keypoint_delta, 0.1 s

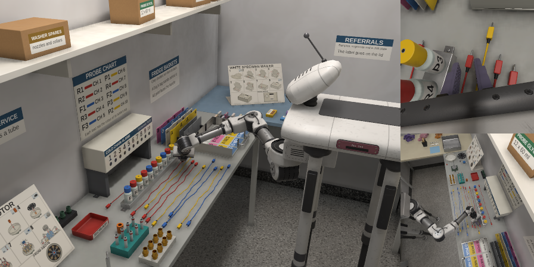R -94 1048 1913, -8 71 70, 100 8 4, 26. Base. Camera 1934, 0 43 90, 100 0 0

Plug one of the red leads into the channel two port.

R499503504502500501502500500 B500500500
